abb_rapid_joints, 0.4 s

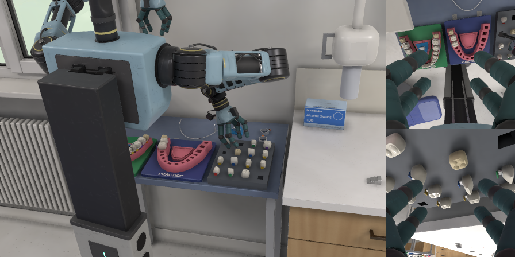R joints 77 43 -112 107 -113 90 -95, 373 -257 100, -10 -44 -89, 97 -24 0, 60, tips 18 -38 131, 19 38 131, -19 38 131, -19 -38 131. L joints 116 25 -86 91 -66 104 -20, 432 61 480, 0 0 -100, 0 -100 0, 50, tips 19 33 131, 19 -33 131, -19 -33 131, -19 33 131. Torso joints 855. Base. Camera -851 -679 913, 78 38 -50, 40 -91 -8
T_ROB_R: MoveAbsJ [76.7,43.1,-112.4,107.1,-113.2,90.2,-94.9], vmax, fine, tool0;
T_ROB_R: g_MoveTo 60.3;
T_ROB_R: Set_thumb [18.3,-38.2,130.8];
T_ROB_R: Set_index [18.6,38.3,131.1];
T_ROB_R: Set_middle [-18.6,37.6,130.9];
T_ROB_R: Set_ring [-18.6,-37.7,130.7];
T_ROB_L: MoveAbsJ [115.6,25.2,-85.7,91.3,-65.9,104.0,-20.0], vmax, fine, tool0;
T_ROB_L: g_MoveTo 49.7;
T_ROB_L: Set_thumb [18.6,33.2,130.7];
T_ROB_L: Set_index [18.6,-32.7,130.9];
T_ROB_L: Set_middle [-18.6,-32.7,130.9];
T_ROB_L: Set_ring [-18.6,32.9,130.9];
Set_torso [854.5];
Set_base [0.0,0.0,0.0];

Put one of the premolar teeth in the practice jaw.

T_ROB_R: MoveAbsJ [79.9,59.2,-119.8,108.7,-126.6,77.3,-123.0], vmax, fine, tool0;
T_ROB_R: g_MoveTo 59.7;
T_ROB_R: Set_thumb [18.3,-38.1,130.8];
T_ROB_R: Set_index [18.6,37.7,131.5];
T_ROB_R: Set_middle [-18.6,37.5,130.5];
T_ROB_L: MoveAbsJ [115.6,25.2,-85.7,91.2,-66.0,104.1,-20.1], vmax, fine, tool0;
T_ROB_L: g_MoveTo 50.2;
T_ROB_L: Set_thumb [18.6,33.4,130.7];
T_ROB_L: Set_index [18.6,-33.2,131.0];
T_ROB_L: Set_middle [-18.6,-33.2,131.0];
T_ROB_L: Set_ring [-18.6,33.3,131.0];
Set_base [-0.1,0.0,0.0];
